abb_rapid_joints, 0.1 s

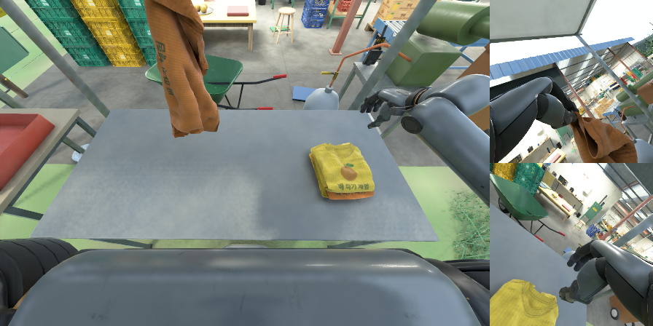R joints -11 72 11 124 52 -58 31, 539 -417 268, 18 -1 -98, 98 -1 18, 45, tips 16 16 124, 26 77 124, 6 78 124, -15 78 121. L joints 99 109 -68 124 135 -14 -12, 555 171 635, 58 -57 -59, -42 41 -81, 0, tips 14 -41 123, 24 -49 124, 6 -50 126, -13 -48 121. Torso joints 710. Base. Head 0 58. Camera 119 0 650, 53 0 -85, 0 -100 0
T_ROB_R: MoveAbsJ [-11.1,72.2,11.0,123.9,52.1,-57.5,31.3], vmax, fine, tool0;
T_ROB_R: g_MoveTo 45.5;
T_ROB_R: Set_thumb [16.4,15.6,123.8];
T_ROB_R: Set_index [26.3,77.4,124.4];
T_ROB_R: Set_middle [5.6,77.8,124.4];
T_ROB_R: Set_ring [-15.4,78.1,121.3];
T_ROB_L: MoveAbsJ [98.8,108.6,-67.5,123.6,134.9,-14.2,-11.7], vmax, fine, tool0;
T_ROB_L: g_MoveTo 0.0;
T_ROB_L: Set_thumb [14.5,-41.4,123.3];
T_ROB_L: Set_index [23.6,-48.9,124.4];
T_ROB_L: Set_middle [5.6,-50.1,125.9];
T_ROB_L: Set_ring [-12.7,-48.1,121.2];
Set_torso [709.7];
Set_base [0.0,0.0,0.0];
Set_head [-0.1,58.1];

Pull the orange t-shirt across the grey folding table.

T_ROB_R: MoveAbsJ [-11.3,72.2,11.2,124.0,52.1,-57.6,31.3], vmax, fine, tool0;
T_ROB_R: g_MoveTo 45.2;
T_ROB_R: Set_thumb [16.4,15.8,123.8];
T_ROB_R: Set_index [26.0,78.0,124.4];
T_ROB_R: Set_ring [-14.9,78.2,121.2];
T_ROB_L: MoveAbsJ [99.1,106.9,-68.1,124.8,126.7,-11.4,-4.3], vmax, fine, tool0;
T_ROB_L: Set_thumb [22.8,-80.2,100.5];
T_ROB_L: Set_index [21.8,-25.0,111.1];
T_ROB_L: Set_middle [5.6,-35.0,116.9];
T_ROB_L: Set_ring [-12.2,-48.0,121.2];
Set_head [-0.2,58.0];
